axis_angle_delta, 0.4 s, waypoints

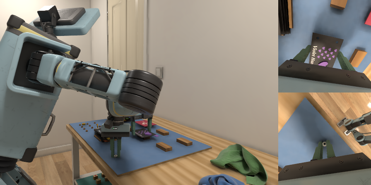R 299 -252 22, -6 -10 -99, -86 51 0, 13. L 518 -99 40, 1 1 -100, 100 -1 1, 87. Base. Camera -22 -947 358, 52 85 -11, 85 -53 1

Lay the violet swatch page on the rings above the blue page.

right position: 0.0 0.0 0.0; gripper: 0.0
left position: -4.3 2.2 3.7; rotation: 0.15 0.46 0.87 0.1; gripper: 7.9
